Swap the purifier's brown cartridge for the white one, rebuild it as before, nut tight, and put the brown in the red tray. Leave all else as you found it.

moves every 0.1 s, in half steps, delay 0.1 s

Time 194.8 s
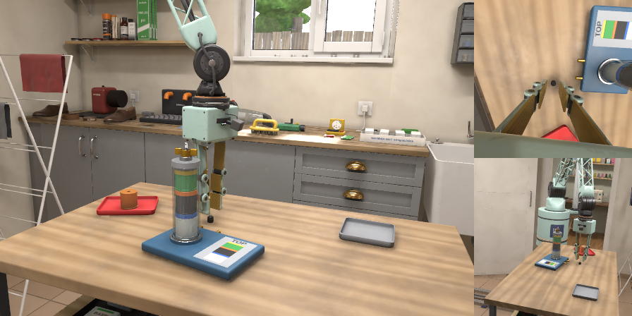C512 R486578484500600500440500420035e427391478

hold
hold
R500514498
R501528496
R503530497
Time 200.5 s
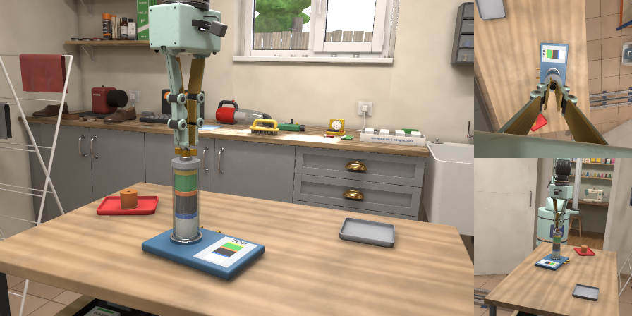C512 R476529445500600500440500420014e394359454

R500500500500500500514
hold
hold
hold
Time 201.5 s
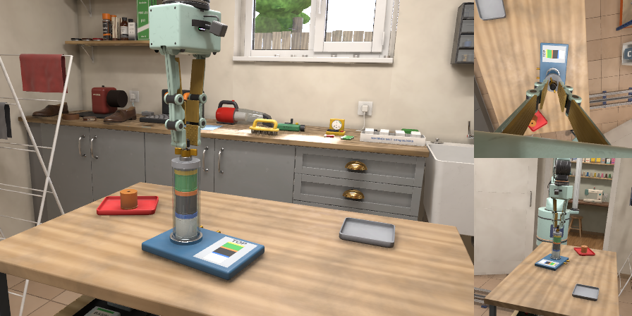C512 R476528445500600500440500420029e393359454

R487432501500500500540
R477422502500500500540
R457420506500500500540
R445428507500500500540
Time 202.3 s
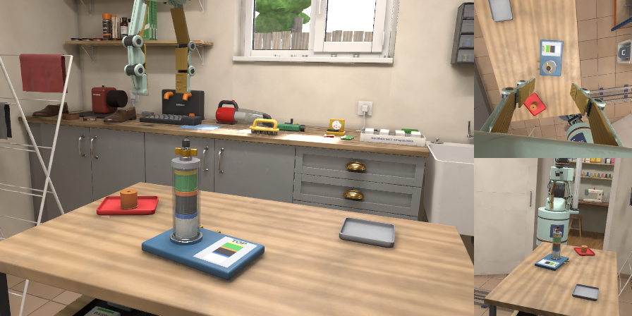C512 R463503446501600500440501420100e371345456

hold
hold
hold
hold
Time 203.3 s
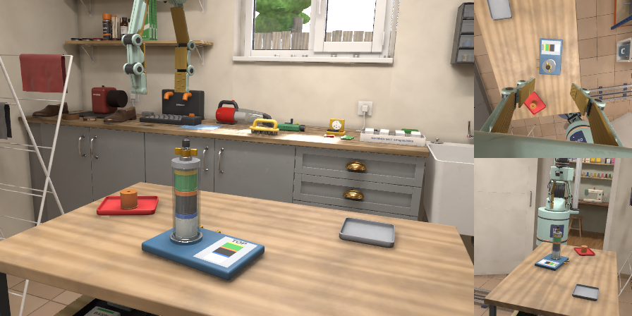C512 R463504446500600500440500420100e372346456

done
